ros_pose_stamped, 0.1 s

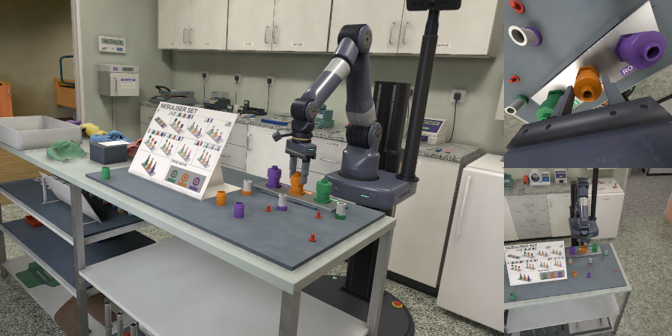R 439 -40 82, -1 0 -100, -37 -93 0, 54. Base. Camera 1493 634 421, -75 -62 -25, -65 76 6
pose: {position: {x: 0.4393, y: -0.0402, z: 0.0823}, orientation: {x: 0.982, y: -0.187, z: -0.003, w: 0.001}}
gripper: {position: 0.0539}
base: {forward: 0.0000, left: 0.0000, turn_left: 0.000}

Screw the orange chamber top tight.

pose: {position: {x: 0.4399, y: -0.0398, z: 0.0819}, orientation: {x: 0.999, y: 0.033, z: -0.002, w: 0.002}}
base: {forward: 0.0000, left: 0.0002, turn_left: 0.000}
